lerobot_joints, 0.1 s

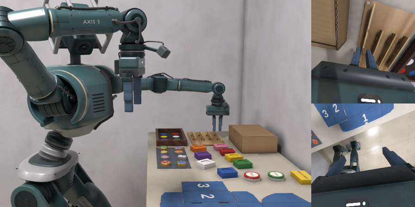R joints 7 126 18 118 134 -93 32, 306 -327 1114, 0 0 -100, 0 -100 0, 110. L joints 87 44 -94 37 94 -85 -88, 583 479 855, 0 -1 -100, -99 -14 0, 17. Torso joints 328. Base. Camera 463 -1136 1246, -12 98 -16, 99 12 -1
{"right_j1.pos": 6.8, "right_j2.pos": 126.3, "right_j3.pos": 18.3, "right_j4.pos": 117.5, "right_j5.pos": 133.6, "right_j6.pos": -92.9, "right_j7.pos": 32.5, "right_grip.pos": 100, "left_j1.pos": 87.3, "left_j2.pos": 43.6, "left_j3.pos": -94.4, "left_j4.pos": 37.5, "left_j5.pos": 94.2, "left_j6.pos": -84.7, "left_j7.pos": -88.4, "left_grip.pos": 16, "t1.pos": 327.8, "forward.pos": 0.0, "left.pos": 0.0, "turn_left.pos": 0.0}

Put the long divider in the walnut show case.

{"right_j1.pos": 6.8, "right_j2.pos": 126.3, "right_j3.pos": 18.3, "right_j4.pos": 117.5, "right_j5.pos": 133.6, "right_j6.pos": -92.9, "right_j7.pos": 32.5, "right_grip.pos": 100, "left_j1.pos": 85.4, "left_j2.pos": 42.8, "left_j3.pos": -93.9, "left_j4.pos": 35.8, "left_j5.pos": 94.1, "left_j6.pos": -83.2, "left_j7.pos": -89.3, "left_grip.pos": 16, "t1.pos": 327.8, "forward.pos": 0.0, "left.pos": 0.0, "turn_left.pos": 0.0}
